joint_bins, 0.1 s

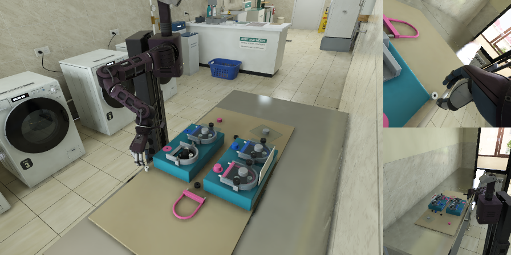R joints 94 137 -116 108 39 -64 91, 65 -623 67, 0 0 -100, -17 -99 0, 31, tips 12 17 105, 20 61 105, 5 61 105, -8 34 56, -18 32 50. Torso joints 740. Base. Camera 399 -1299 691, -15 82 -55, 99 15 -5

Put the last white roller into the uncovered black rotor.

128 128 127 127 128 129 128 95 128 128 128 128 128 128 128 128 128 128 128 128 128 128 128 128 128 128 128
